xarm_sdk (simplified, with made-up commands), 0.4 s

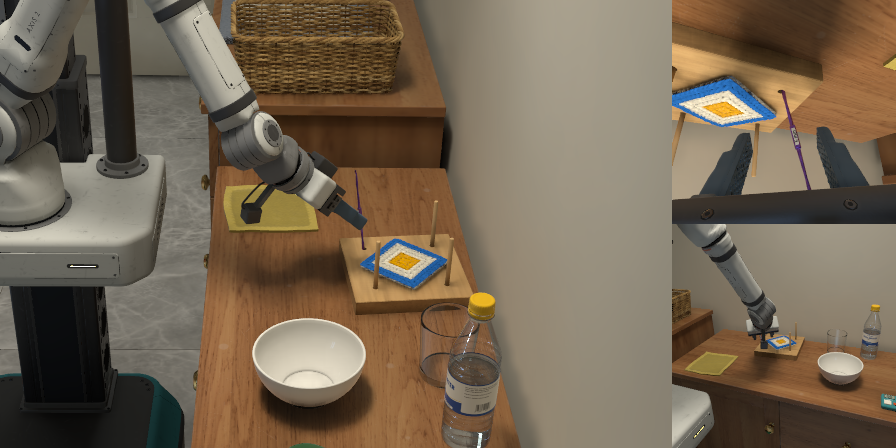R 178 525 897, -31 64 -70, -86 -50 -7, 55. Camera 1660 408 1773, -85 6 -52, 5 100 4
arm.set_servo_cartesian([178.3, 524.7, 896.6, -174.1, 45.0, -55.9])
arm.set_gripper_position(428)

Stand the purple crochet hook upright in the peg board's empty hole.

arm.set_servo_cartesian([196.6, 485.6, 954.2, -174.1, 45.0, -55.8])
